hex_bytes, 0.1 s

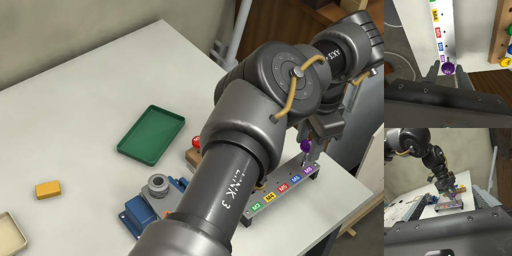R 399 627 530, -80 7 60, 60 21 77, 110. L 237 755 625, 0 100 0, -30 0 95, 39. Camera 856, 1 75 66, 100 -1 0

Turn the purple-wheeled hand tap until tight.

8008008008008008000008008008008027FF529A5B
